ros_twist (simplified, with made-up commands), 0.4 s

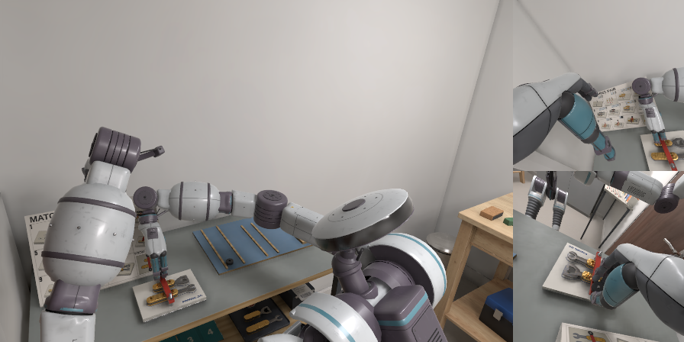R 744 236 74, 0 0 -100, -90 44 0, 24, tips 21 35 154, 34 79 155, 9 80 154. L 659 397 449, 24 -8 -97, -97 -4 -24, 119, tips 22 14 152, 30 -130 154, 6 -130 154. Base. Camera -164 690 884, 64 -65 -40, -70 -71 3

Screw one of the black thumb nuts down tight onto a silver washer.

right_twist: {linear: {x: 0.000, y: 0.001, z: 0.001}, angular: {x: -0.01, y: 0.00, z: -0.65}}
right_gripper: {position: 0.022}
right_thumb: {thumb_x: 0.000, thumb_y: -0.009, thumb_z: 0.000}
right_index: {index_x: 0.000, index_y: 0.006, index_z: 0.000}
right_middle: {middle_x: 0.000, middle_y: -0.014, middle_z: 0.000}
left_twist: {linear: {x: 0.000, y: 0.000, z: 0.000}, angular: {x: 0.00, y: 0.00, z: 0.00}}
left_gripper: {position: 0.119}
left_thumb: {thumb_x: 0.000, thumb_y: 0.000, thumb_z: 0.000}
left_index: {index_x: 0.000, index_y: 0.000, index_z: 0.000}
left_middle: {middle_x: 0.000, middle_y: 0.000, middle_z: 0.000}
cmd_vel: {linear: {x: 0.000, y: 0.000}, angular: {z: 0.000}}
